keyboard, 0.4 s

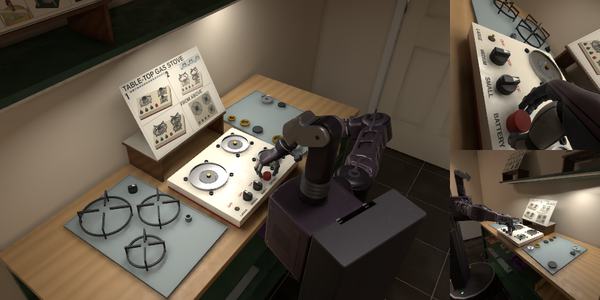R 159 1003 1072, 1 100 1, -100 1 -6, 35, tips 12 15 104, 20 63 105, 5 63 105, -9 34 53, -18 33 48. Base. Camera 1873, 0 64 77, 100 0 0

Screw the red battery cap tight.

> q41 x10 thumb 0 4 0 index -1 -4 0 middle 0 -5 0 ring 0 -1 1 little 0 -1 1
